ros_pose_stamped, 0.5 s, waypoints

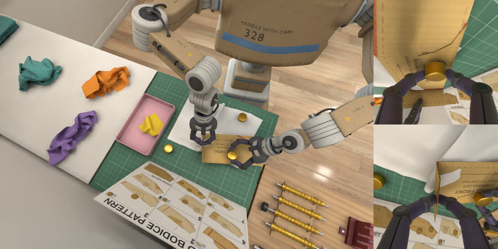R 509 -168 855, 33 7 -94, -21 98 0, 0, tips 0 -5 145, 0 7 146. L 524 -44 820, 18 -59 -79, 96 28 1, 28, tips 0 23 145, 0 -22 146. Base. Camera 674 -141 1522, -32 -15 -94, -24 97 -7
right_pose: {position: {x: 0.5088, y: -0.1677, z: 0.8546}, orientation: {x: -0.102, y: 0.980, z: 0.019, w: 0.172}}
right_gripper: {position: 0.0000}
right_thumb: {thumb_x: 0.0000, thumb_y: -0.0049, thumb_z: 0.1451}
right_index: {index_x: 0.0000, index_y: 0.0067, index_z: 0.1461}
left_pose: {position: {x: 0.5236, y: -0.0438, z: 0.8203}, orientation: {x: 0.567, y: 0.758, z: -0.191, w: 0.261}}
left_gripper: {position: 0.0284}
left_thumb: {thumb_x: 0.0000, thumb_y: 0.0226, thumb_z: 0.1453}
left_index: {index_x: 0.0000, index_y: -0.0224, index_z: 0.1459}
base: {forward: 0.0000, left: 0.0000, turn_left: 0.000}

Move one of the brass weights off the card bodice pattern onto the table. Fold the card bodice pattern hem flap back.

right_pose: {position: {x: 0.5088, y: -0.1677, z: 0.8547}, orientation: {x: -0.103, y: 0.979, z: 0.019, w: 0.172}}
right_thumb: {thumb_x: 0.0000, thumb_y: 0.0138, thumb_z: 0.1340}
right_index: {index_x: 0.0000, index_y: -0.0218, index_z: 0.1287}
left_pose: {position: {x: 0.5240, y: -0.0440, z: 0.8517}, orientation: {x: 0.566, y: 0.758, z: -0.192, w: 0.261}}
left_gripper: {position: 0.0138}
left_thumb: {thumb_x: 0.0000, thumb_y: 0.0023, thumb_z: 0.1372}
left_index: {index_x: 0.0000, index_y: 0.0073, index_z: 0.1325}
